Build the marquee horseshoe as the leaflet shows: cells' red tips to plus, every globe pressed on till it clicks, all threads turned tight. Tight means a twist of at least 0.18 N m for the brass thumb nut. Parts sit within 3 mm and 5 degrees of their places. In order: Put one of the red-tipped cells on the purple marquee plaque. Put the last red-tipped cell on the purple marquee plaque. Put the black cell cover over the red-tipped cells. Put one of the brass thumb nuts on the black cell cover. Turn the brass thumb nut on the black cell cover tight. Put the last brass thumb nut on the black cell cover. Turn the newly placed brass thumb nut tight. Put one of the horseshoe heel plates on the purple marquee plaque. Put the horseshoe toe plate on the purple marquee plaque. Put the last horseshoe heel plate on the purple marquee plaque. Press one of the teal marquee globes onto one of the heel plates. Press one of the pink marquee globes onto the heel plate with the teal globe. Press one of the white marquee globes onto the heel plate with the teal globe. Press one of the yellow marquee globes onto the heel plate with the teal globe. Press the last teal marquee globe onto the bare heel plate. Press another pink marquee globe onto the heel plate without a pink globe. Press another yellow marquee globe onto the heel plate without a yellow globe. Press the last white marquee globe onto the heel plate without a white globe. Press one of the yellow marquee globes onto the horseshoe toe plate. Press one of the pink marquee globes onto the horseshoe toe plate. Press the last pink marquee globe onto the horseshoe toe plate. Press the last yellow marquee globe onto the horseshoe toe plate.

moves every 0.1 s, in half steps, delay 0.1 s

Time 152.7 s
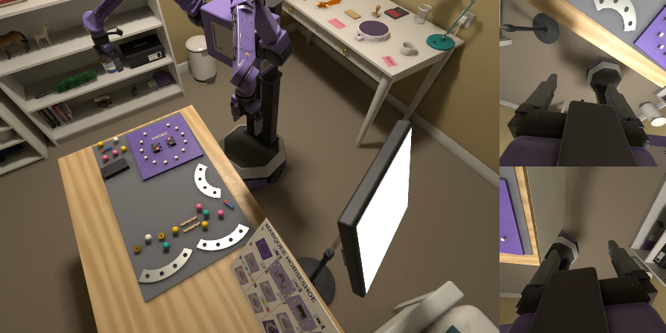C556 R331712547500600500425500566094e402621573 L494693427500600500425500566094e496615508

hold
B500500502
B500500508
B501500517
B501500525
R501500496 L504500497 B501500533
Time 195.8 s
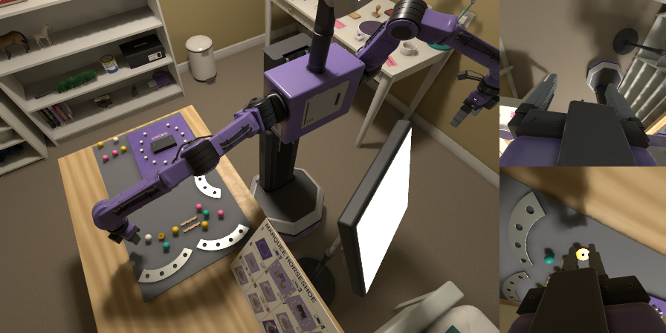C556 R389747344500600500407500537023e461664372 L690693430500600500414500448094e614615457

R525482636502428500500
R527494641502424500500
R528498643502424500500
R530502643502424500500e506464513
R527502640502426500500e500472514
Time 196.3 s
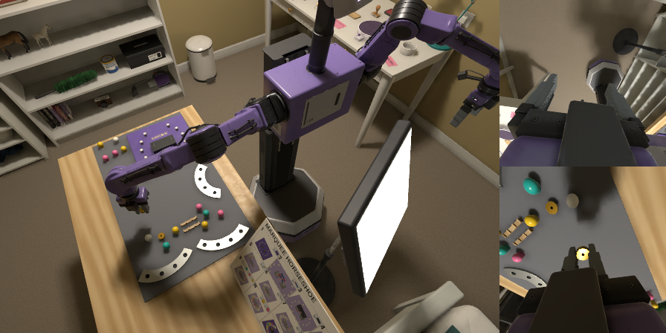C556 R394744372500600499401499486023e468650372 L690693430500600500414500449094e614615457

R526502630502430500500
R523500612502446500500
R520500592502462500500
R514500567
R509500545502490500500
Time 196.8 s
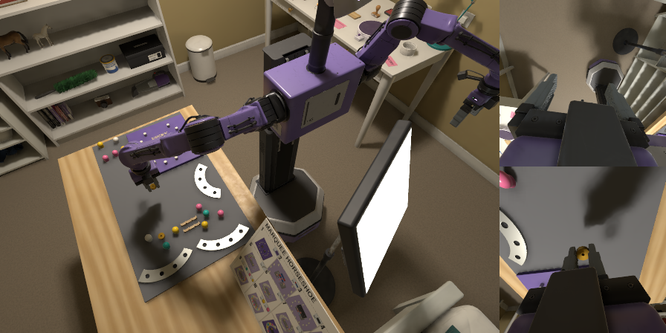C556 R398744396500600499415500447023e467645376 L690693430500600500414500449094e614614457

R504500524
R502500512
hold
hold
hold
B500500496
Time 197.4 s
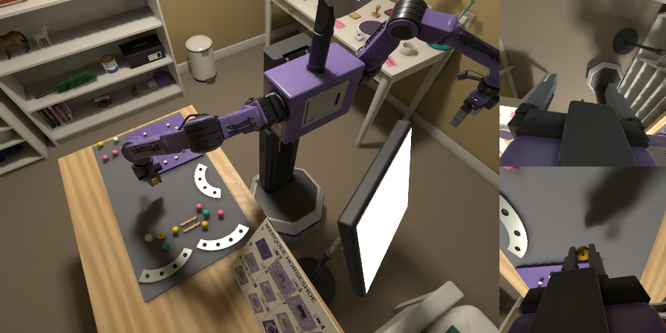C556 R399744400500600500416500445023e466645377 L690693430500600500414500449094e614614457

B500500484
B500500466
R498500502 L498498498 B500500450
R496502503 B500500440
L498498498 B500500434
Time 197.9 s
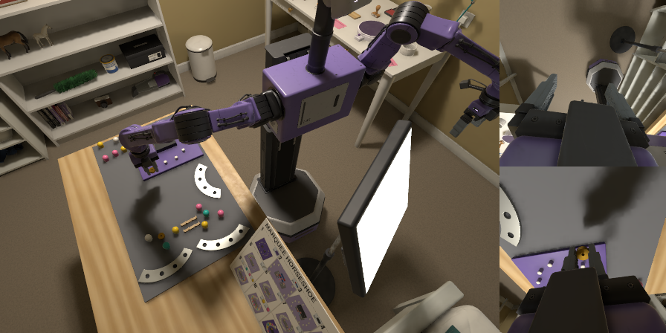C556 R394744414500600500412500453023e458645384 L685694418500600499410499456094e612614451

R498500502 L500500498 B500500434
B500500439
B500500449
R502498500 B500500463
L502500502 B500500481
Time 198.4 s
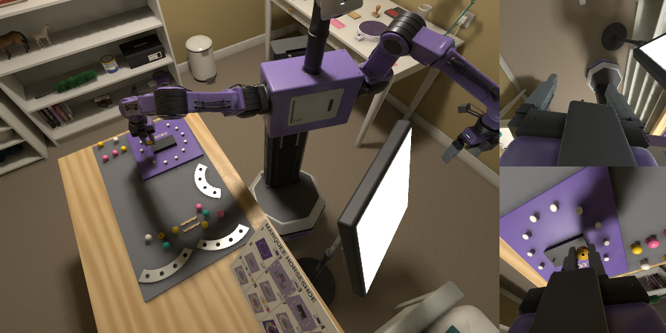C556 R383744454500600500403500475023e440645408 L667693386500600500402500479094e605615437

R502498498 L503502504
R503498495 L505502503
hold
hold
hold
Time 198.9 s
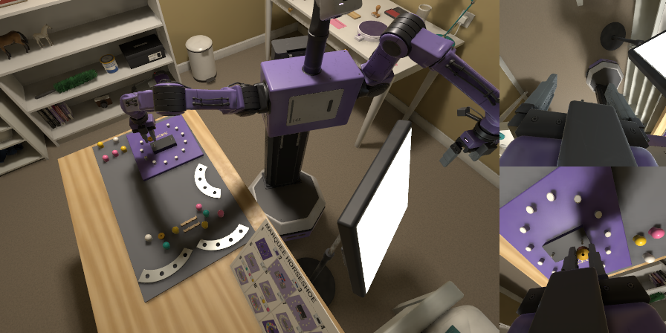C556 R383744456500600500403500477023e438645411 L666694385500600500402500481094e604614436

R500502500
R502512500
R504522499
R504528499
R502526500
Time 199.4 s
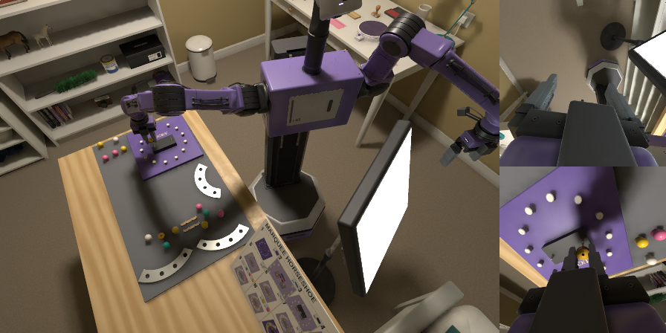C556 R384747456500600500403500477023e438645411 L666693385500600500402500481094e604614436

hold
hold
hold
R502500500500502500500
hold
hold
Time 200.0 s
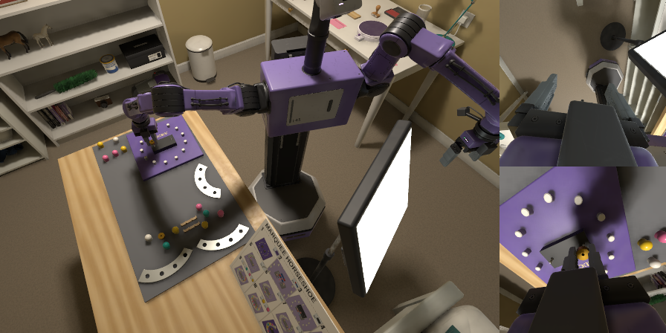C556 R384749456500600500403500477023e437646412 L666693385500600500402500481094e604614436

hold
R498500502
R499502504
R499504504
R500508502
R500512500
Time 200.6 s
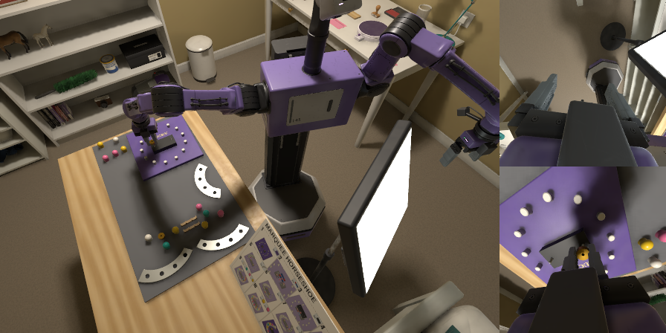C556 R384750456500600500402500478023e436647412 L666693385500600500402500481094e604614436

R500514500
R500514500
R500514500
R500514500
R500514500
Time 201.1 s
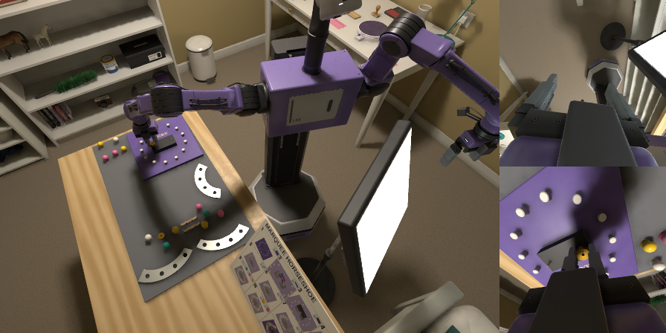C556 R383752456500600500402500478023e435648413 L666693385500600500402500481094e604614436

R500512500
hold
hold
hold
R498500500
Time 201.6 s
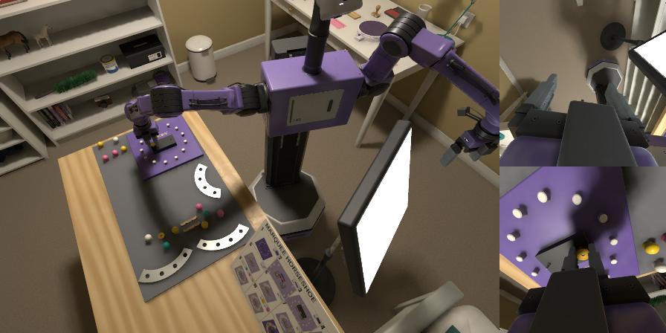C556 R383754456500600500402500478023e434649413 L666694385500600500402500481094e604614436

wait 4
R500500500
hold
hold
hold
R500502500500528500500
R500504502500558500500
R500504502500594500500
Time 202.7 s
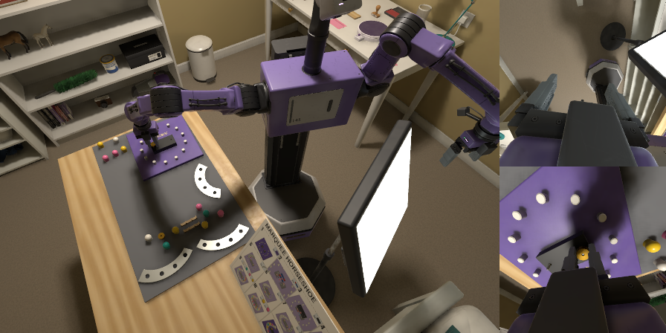C556 R383754456500600500402500481023e435648413 L666693385500600500402500481094e604614436

R500504502500616500500
R500504502500630500500
R500504502500634500500
R500504502500636500500e500512490
R500504502500636500500
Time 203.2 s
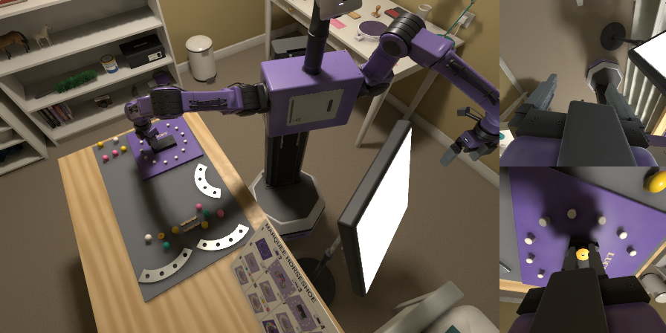C556 R383754456500600500423500564023e435649412 L666694385500600500402500481094e604614436

R500504502500636500500
R500504502500638500500
R500504500500638500500
R500504500500638500500
R500504500500636500500
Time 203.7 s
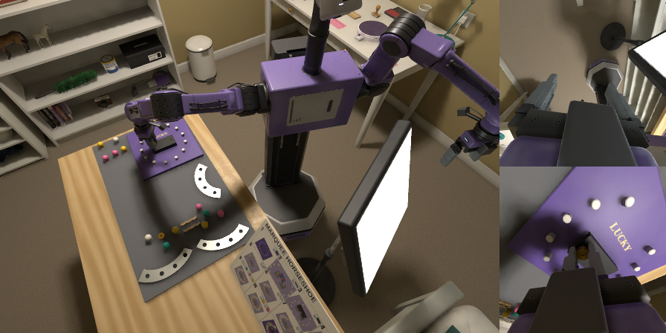C556 R383754456500600500501500600023e435651411 L666694385500600500402500481094e604615436

R500504500500636500500e499512492
R500504500500636500500
R500504500500638500500
R500504500500638500500
R500504500500638500500
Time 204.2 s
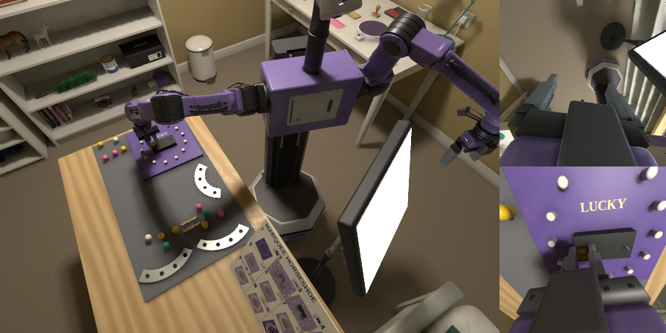C556 R383754457500600500588500547023e435652410 L666693385500600500402500481094e604614436

R500504500500636500500
R500504500500636500500
R500504500500636500500
R500504500500638500500e499508496
R500504500500638500500
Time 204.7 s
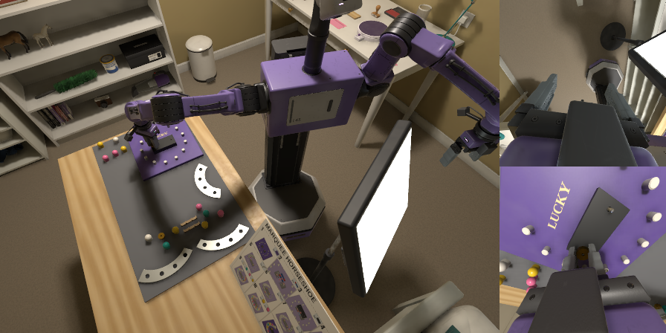C556 R383754457500600500588500453023e435652409 L666694385500600500402500481094e604614436

R500504500500638500500
R500504500500636500500
R500504500500634500500
R500504500500622500500
R500504500500602500500
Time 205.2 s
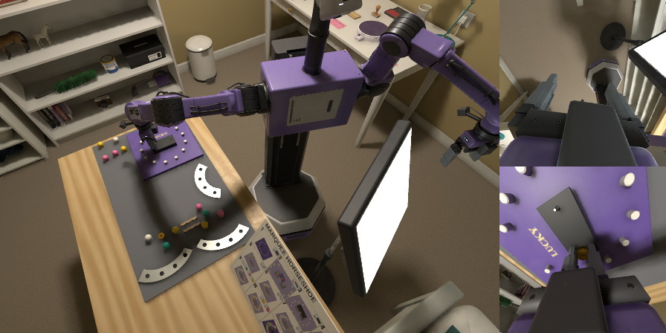C556 R383754456500600500520500402023e435653409 L666693385500600500402500481094e604615436

R500504500500568500500
hold
hold
hold
hold
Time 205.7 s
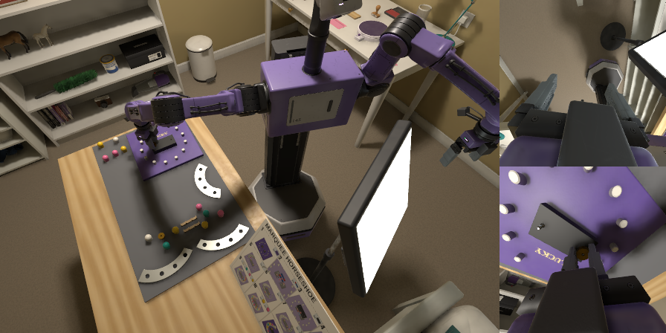C556 R383754456500600500473500404023e435653409 L666694385500600500402500481094e604615436

hold
R500500500
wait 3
R500502500500470500510
R500504500500438500509
R500504502500402500500
R500502502500378500500
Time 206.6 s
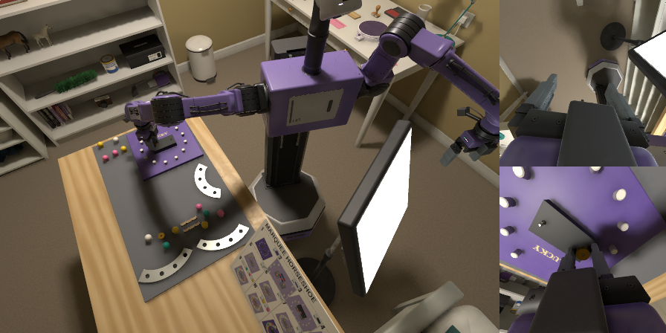C556 R383754456500600500486500401032e435653409 L666693385500600500402500481094e604615436

R500500502500364500500
R500498500500360500500e500498502
R500498500500358500500
R500500500500358500500
R500500500500356500500
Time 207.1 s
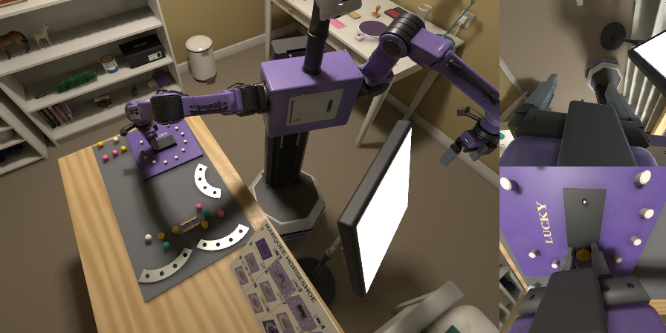C556 R383755457500600500564500423032e435652410 L666693385500600500402500481094e604615436

R500500500500356500500e499496504
R500500500500356500500
R500500500500356500500
R500500500500358500500
R500500500500358500500e499496504
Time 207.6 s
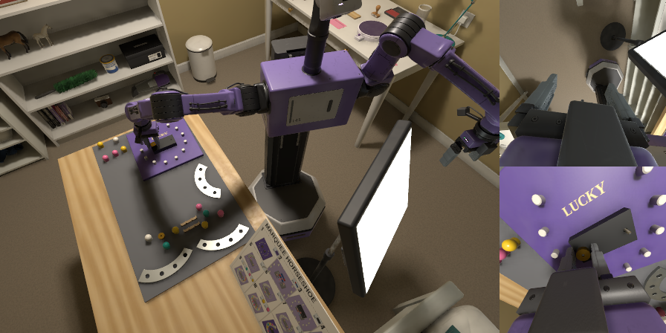C556 R383755457500600500597500526032e435651411 L666693385500600500402500481094e604615436

R502500500500358500500
R502500500500356500500
R502500500500356500500
R500498500500356500500
R500498502500356500500e499496506
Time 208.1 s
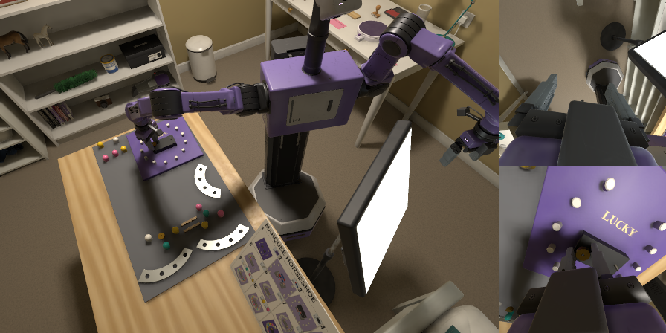C556 R384755456500600500527500596032e434650412 L666693385500600500402500481094e604614436

R500500500500356500500
R500500500500356500500
R500500500500358500500
R500500500500358500500
R500500500500358502500
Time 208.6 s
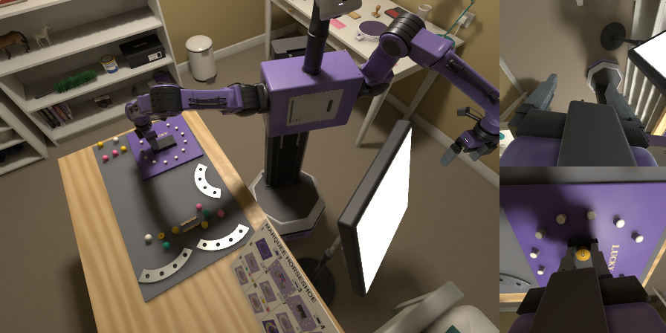C556 R384755456500600499431501573032e434648414 L666693385500600500402500481094e604615436

R500500500500356502500e501492508
R500498500500360502500
R500498500500372500500
R500500500500398500500
R500500502502460500500
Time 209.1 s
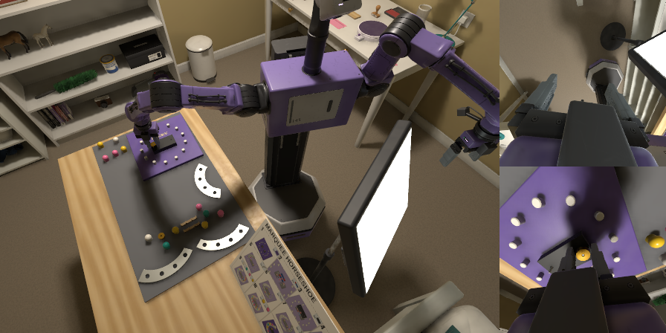C556 R383755456500600499402500481032e434646417 L666693385500600500402500481094e604615436

R500500502500526500487
R500500500500584500500
R500500500500618500500
R500500500500636500500e501514482
R500500500500642500500
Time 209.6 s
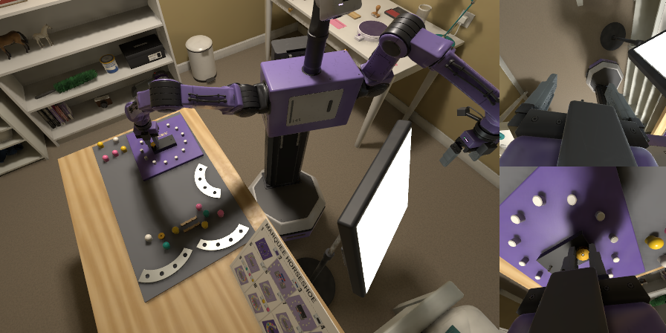C556 R383755457500600500400500496024e434646417 L666693385500600500402500481094e604615436

R500500500500644500500
R500500500500644500500
R500500500500644500500
R500500500500644500500
R500500500500644500500
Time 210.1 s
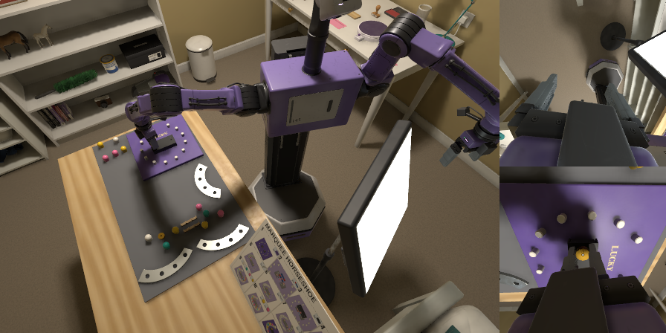C556 R384755457500600500437500578024e434648414 L666693385500600500402500481094e604615436

R500500500500644500500e500512488
R500500500500644500500
R500500500500644500500
R500500500500644500500
R500500502500644500500
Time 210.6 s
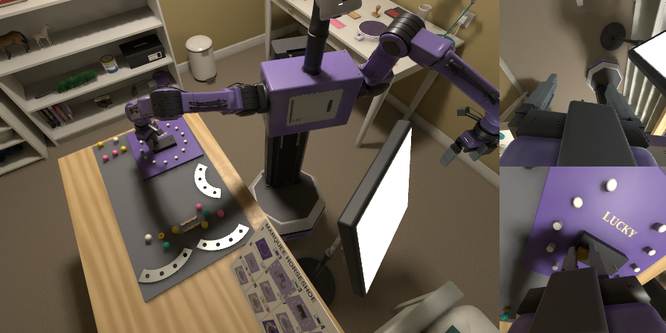C556 R384755456500600500544500590024e435650412 L666693385500600500402500481094e604615436

R500500502500644500500
R500500502500644500500
R500500502498644500500e501510492
R500500502498644500500
R500500502500644500500
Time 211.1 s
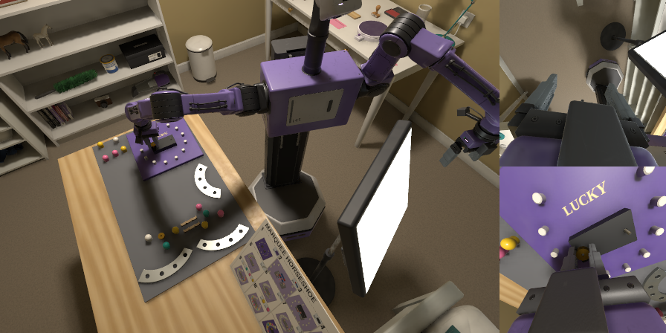C556 R383755456500600500598500518024e435651411 L666693385500600500402500481094e604615436

R500500502500644500500
R500500502500644498500
R502500502500644500500
R502500502500644500500
R502500502500642500500
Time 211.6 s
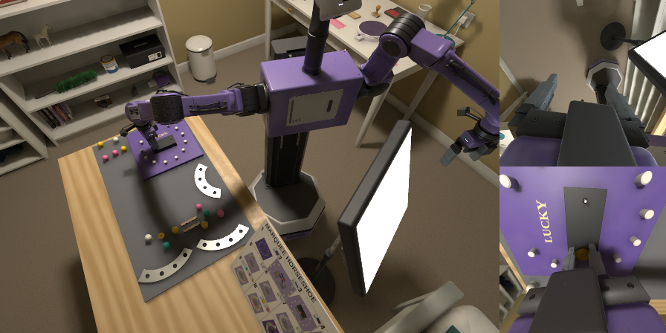C556 R383755456500600500557500418024e435652410 L666693385500600500402500481094e604615436

R502500502500628498500e501506494
R502500502500608498500
R502498502500570500500
R502498500500536500500
hold
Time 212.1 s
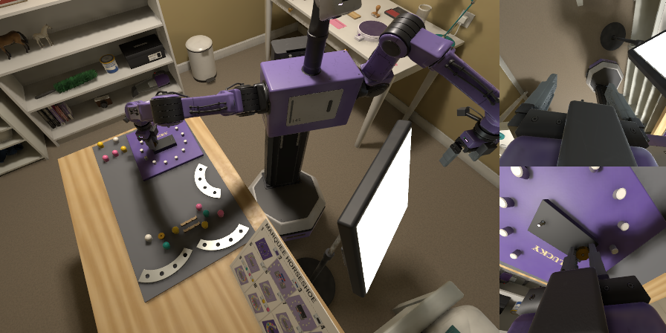C556 R383755456500600500476500403024e435653409 L666693385500600500402500481094e604615436

hold
hold
hold
R502498500500470500510
R502498502500438500508
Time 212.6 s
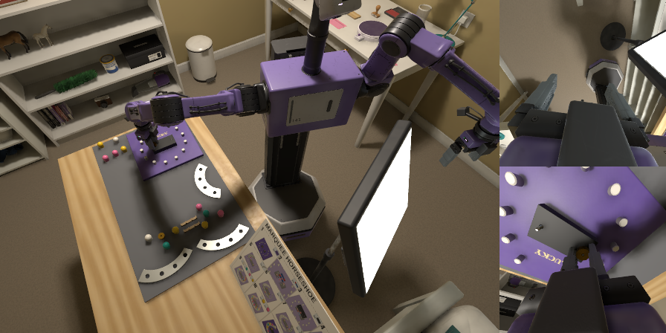C556 R383755456500600500471500404024e435653409 L666693385500600500402500481094e604615436

R500500500500402500500
R500500500500378500500e498500502
R498500500500364500500
R500500500500360500500
R500500500500358500500
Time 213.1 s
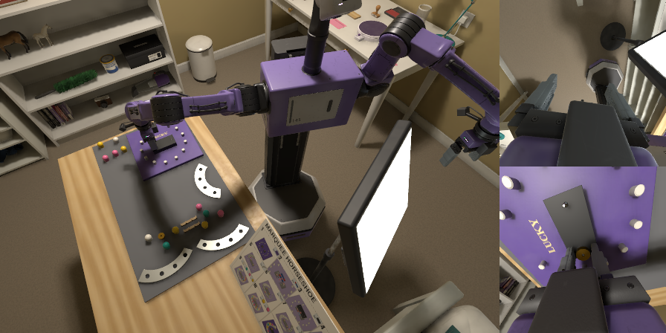C556 R383755457500600500545500411032e435653409 L666693385500600500402500481094e604615436

R500500500500356500500e500498502
R500500500500356500500
R500500500500356500500
R500500500500358500500
R500498500500358500500
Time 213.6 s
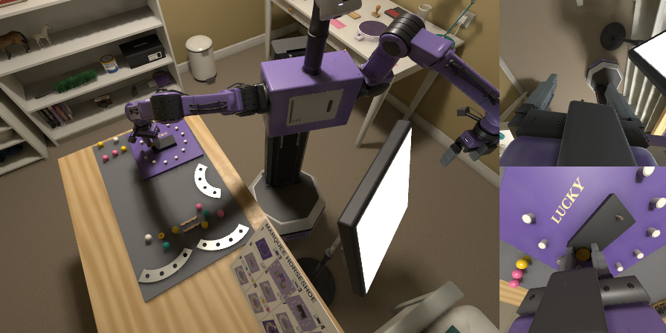C556 R383755456500600500600500493032e435652410 L666693385500600500402500481094e604615436

R500498502500356500500e500496502
R500500500500356500500
R502500500500356500500
R500500500500358500500
R500500500500358500500
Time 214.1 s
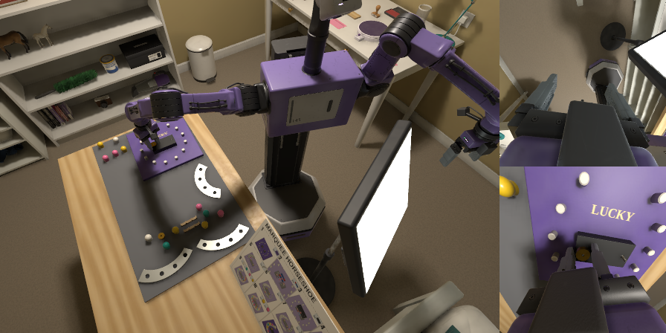C556 R383755457500600500565500576032e435651411 L666693385500600500402500481094e604615436

R500500500500356500500e499496506
R500500500500356500500
R500498500500356500500
R500498500500358500500
R500500500500358500500
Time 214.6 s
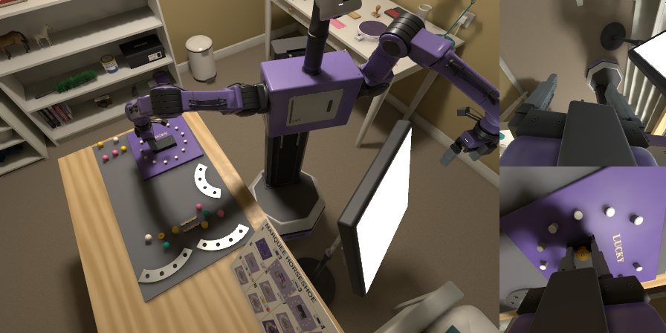C556 R383755457500600500459500591032e434649413 L666693385500600500402500481094e604615436

R500500500500356500500e499492508
R500500500500356500500
R500500500500356502500
R500500500500360502500
R502500502500374500500e501492508
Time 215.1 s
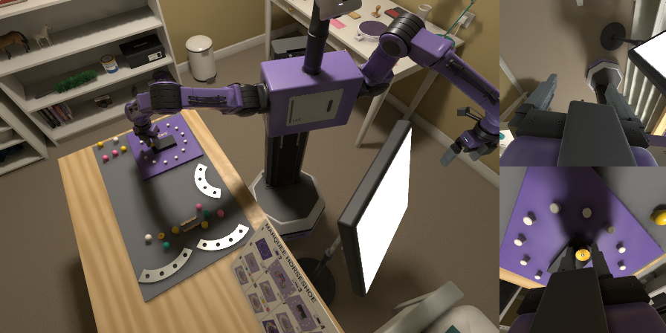C556 R383755456500600500401500511032e434647415 L666693385500600500402500481094e604615436

R502498502500398500500
R500498500500460500500
R500500500500524500487
R500500500500584500500
R500500500500618500500
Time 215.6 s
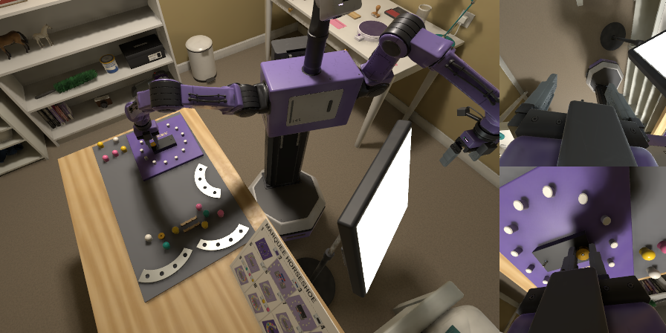C556 R383755457500600500404500473025e434646417 L666693385500600500402500481094e604615436

R500500500500636500500
R500500500500642500500e500514484
R500500500500644500500
R500500500500642500500
R500500500500642500500
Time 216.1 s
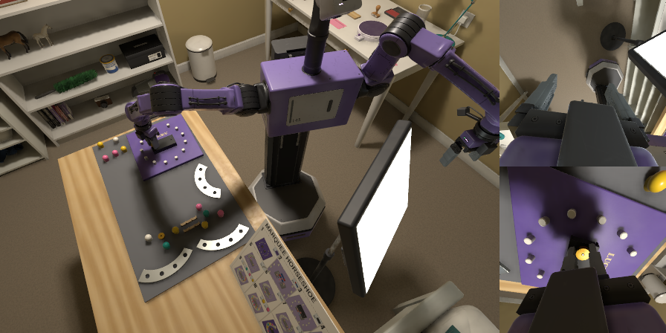C556 R383755457500600500424500565025e434648414 L666693385500600500402500481094e604615436

R500500500500644500500
R500500500500644500500
R500500500500644500500
R500500500500644500500e500512490
R500500500498644500500
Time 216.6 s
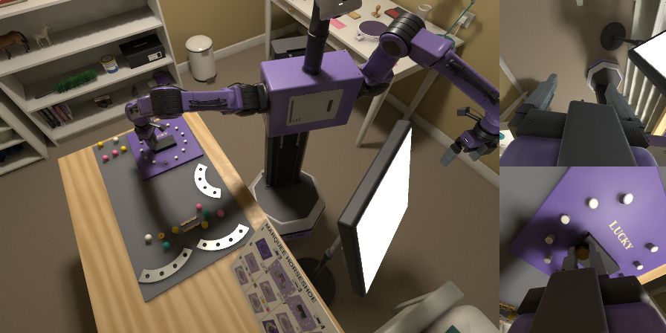C556 R384755456500600500516500599025e435649412 L666693385500600500402500481094e604614436

R500500500498644500500
R500500500498642500500
R500500502500642500500
R500500502500644500500
R500500502500644500500e501510492
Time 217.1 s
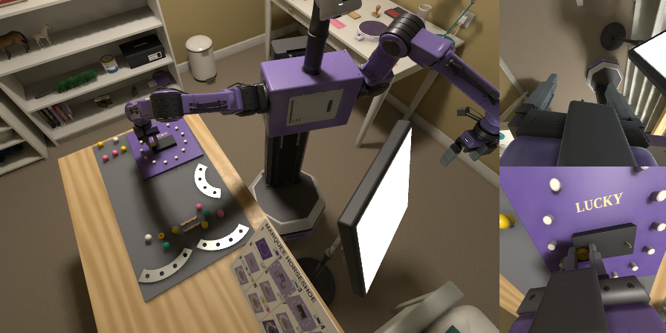C556 R383755456500600500593500537025e435651411 L666693385500600500402500481094e604615436

R500500502500644500500
R500500502500644500500
R500500502500644500500
R500500502500644500500
R500500502500644500500
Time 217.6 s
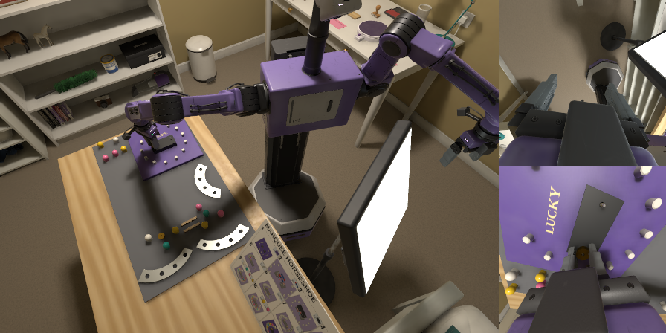C556 R383755456500600500579500439025e435652410 L666693385500600500402500481094e604615436

R500500502500644500500
R502500500500640500500e501508492
R502500500500626500500
R502500500500606500500
R502500500500570500500
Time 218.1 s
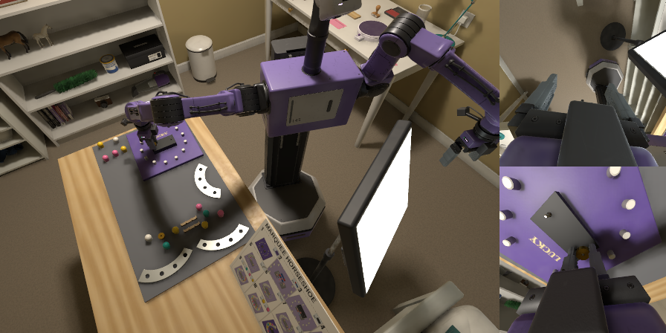C556 R383755456500600500492500400025e435653409 L666693385500600500402500481094e604615436

R502500502500538500500
hold
hold
hold
hold
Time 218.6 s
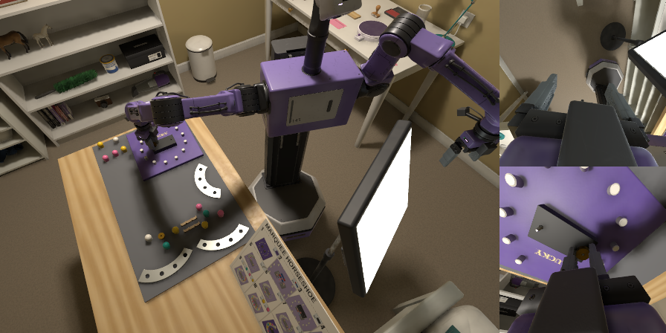C556 R383755456500600500469500405025e435653409 L666693385500600500402500481094e604615436

R502500500500468500510
R502500500500436500507
R502500500500400500500
R500498500500378500500
R498498500500364500500e498500502
